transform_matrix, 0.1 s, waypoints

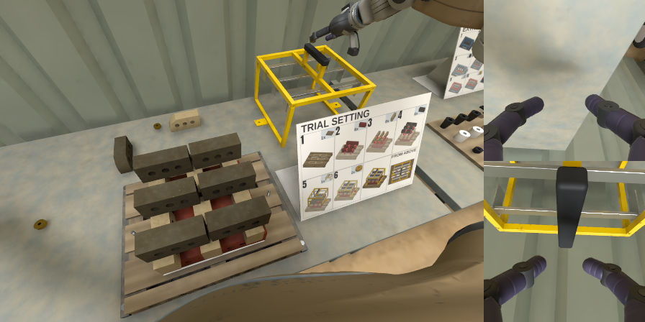R 687 -488 315, 77 0 -64, 0 100 0, 36, tips 0 -26 146, 0 26 146. L 476 641 92, 40 10 -91, -24 97 0, 41, tips 0 29 146, 0 -29 147. Base. Camera 88 -22 610, 57 -19 -80, -31 -95 0
right matrix: -0.643 -0.004 0.766 0.687 -0.004 1.000 0.002 -0.488 -0.766 -0.002 -0.643 0.315; gripper: 0.036; thumb: 0.000 -0.026 0.146; index: 0.000 0.026 0.146
left matrix: -0.881 -0.244 0.405 0.476 -0.222 0.970 0.101 0.641 -0.417 -0.001 -0.909 0.092; gripper: 0.041; thumb: 0.000 0.029 0.146; index: 0.000 -0.029 0.147
base: 0.000 0.000 0.000

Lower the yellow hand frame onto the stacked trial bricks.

right matrix: -0.643 -0.004 0.766 0.687 -0.004 1.000 0.002 -0.488 -0.766 -0.002 -0.643 0.307
left matrix: -0.884 -0.235 0.404 0.477 -0.215 0.972 0.094 0.642 -0.415 -0.003 -0.910 0.092
